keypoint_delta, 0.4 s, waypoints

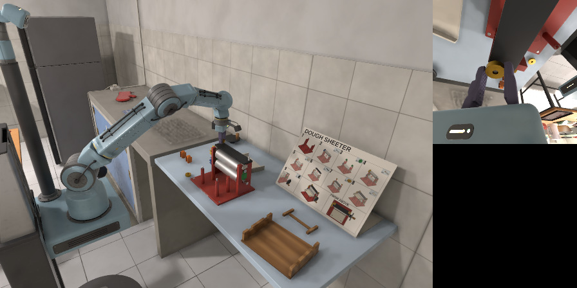R 28 563 1198, 1 100 -1, -40 -1 -92, 29. Base. Camera 752, 0 44 90, 100 -1 0

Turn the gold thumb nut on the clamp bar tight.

R492499508501500463501501539 B501500500
